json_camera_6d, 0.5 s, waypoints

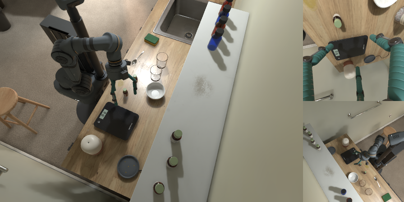R -159 -25 917, 4 75 66, 97 -18 15, 128. Camera 959, 3 -41 -91
{"arm": {"position": [-0.159, -0.025, 0.917], "rotation": [-0.227, -0.640, 0.734, 0.973, -0.178, 0.145], "gripper": 0.128}}

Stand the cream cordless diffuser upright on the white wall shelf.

{"arm": {"position": [-0.265, 0.093, 0.868], "rotation": [-0.598, -0.244, 0.763, 0.770, -0.437, 0.464], "gripper": 0.128}}
